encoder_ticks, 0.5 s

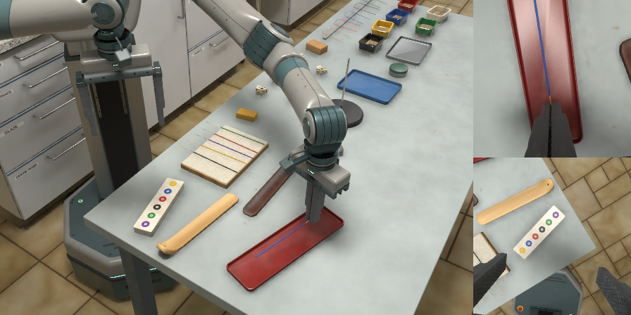R joints 97 8 -85 83 -84 97 -104, 614 53 259, 0 0 -100, 0 -100 0, 128. L joints 71 27 -50 38 55 -95 -62, 788 422 51, -1 1 -100, -91 -42 1, 1. Torso joints 755. Camera 1474 61 863, -74 20 -65, 26 97 0
3154,2134,1084,2992,1094,3151,865,128,2851,2356,1478,2483,2668,972,1348,1,755

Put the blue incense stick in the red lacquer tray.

3153,2135,1084,2991,1094,3151,864,128,2848,2357,1478,2488,2667,974,1351,5,755
